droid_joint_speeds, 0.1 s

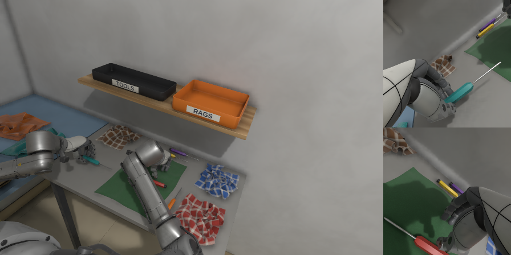R joints 34 17 -46 98 8 -84 53, 649 -47 45, 0 -1 -100, 100 7 0, 34, tips 14 25 134, 25 75 136, 6 75 135, -12 76 131. L joints 7 41 -35 124 2 -67 49, 557 251 54, 21 -1 -98, -98 7 -21, 13, tips 16 -37 134, 24 -66 135, 6 -65 135, -12 -63 131. Torso joints 761. Base. Camera 62 -352 752, 78 25 -57, 38 -91 13

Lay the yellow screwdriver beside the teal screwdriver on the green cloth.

[0.26, -0.11, -0.01, -0.50, 0.04, 0.24, 0.03, 0.67, 0.000, 0.000, 0.000, 0.000, 0.000, 0.000, 0.000, 0.000, 0.000, 0.000, 0.000, 0.000, 0.10, -0.17, -0.12, -0.05, -0.16, -0.11, 0.02, 1.00, -0.010, 0.009, 0.001, 0.000, 0.000, 0.000, 0.000, 0.000, 0.000, 0.000, 0.000, 0.000, -0.001, 0.000, 0.000, 0.00]
